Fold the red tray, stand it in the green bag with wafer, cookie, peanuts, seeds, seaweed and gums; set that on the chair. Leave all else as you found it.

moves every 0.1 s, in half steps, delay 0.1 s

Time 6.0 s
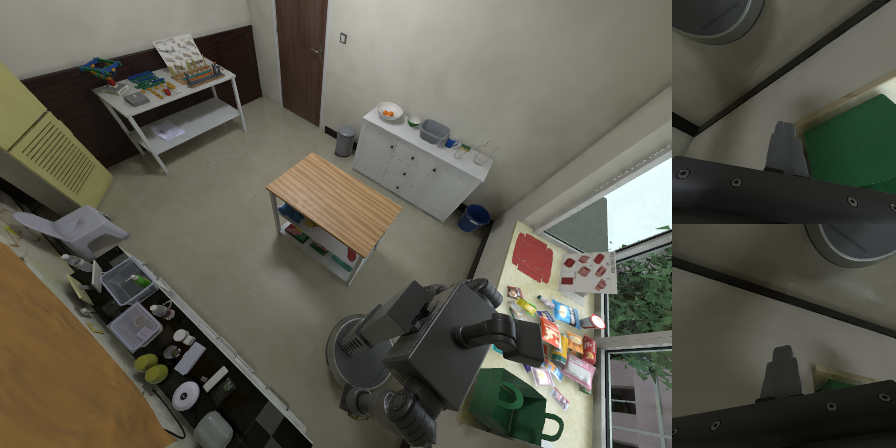C557 R645844188528595483511514598000e556800221 L704844247516595472599486510000e673799336

B500500519
B500500525
R502500501 L501500502 B500500531
B500500538
B500500544
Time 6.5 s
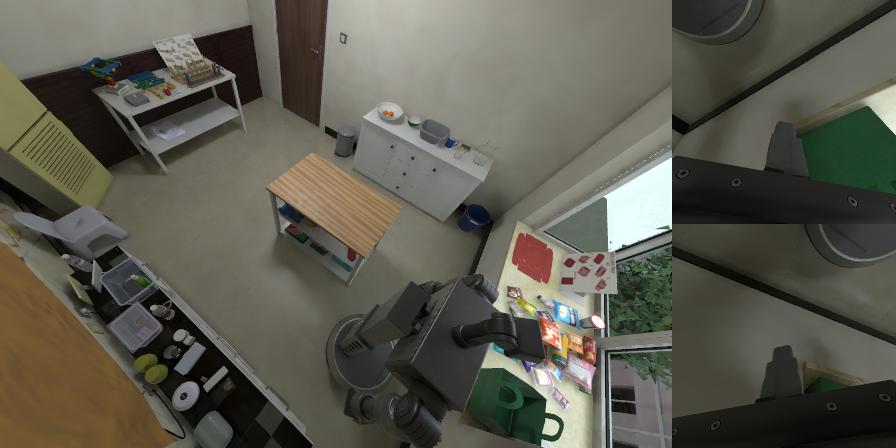C557 R652844190529595486503514599000e560800217 L706844254518595473597487518000e669799340

B500500550
B500500555
B500500560
B500500565
B500500570
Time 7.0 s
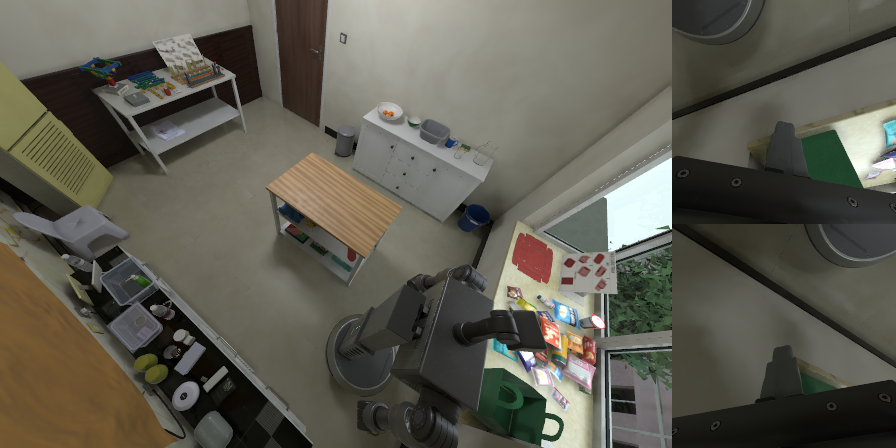C557 R670844201532595493481514597000e575800206 L709844275524595478591487539000e652799351

B500500574
R501500502500498500500 L499500502 B500500578
B500500579
B500500582
B500500586
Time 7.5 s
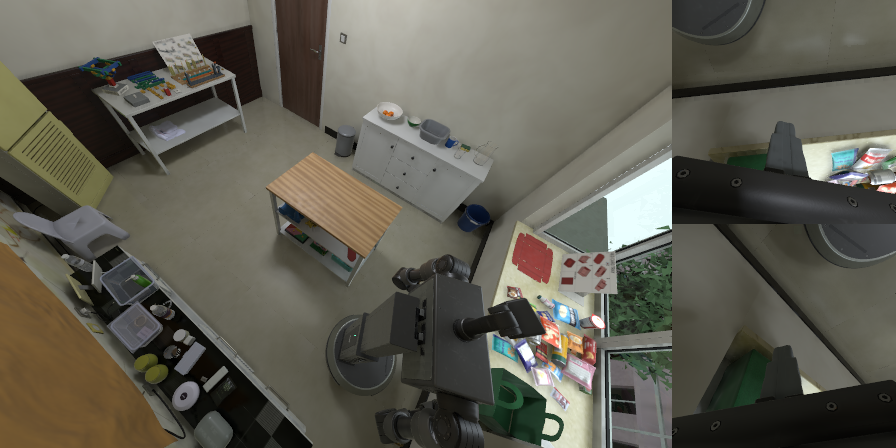C557 R690844220533595502454514587000e597800199 L706844302529595485576487564000e629799358

B500500586
B500500586
B500500587
B500500587
B500500586
